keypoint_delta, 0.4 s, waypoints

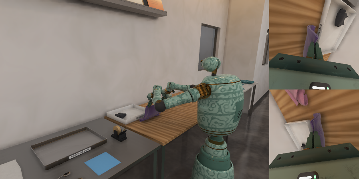R 289 521 1733, -35 87 35, 61 50 -62, 4. L 136 523 1585, -34 87 36, -60 -49 63, 4. Base. Camera 706, 0 22 98, 100 1 0

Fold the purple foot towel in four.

R529529471495495504489492510 L529529470495495504489492511 B500500500
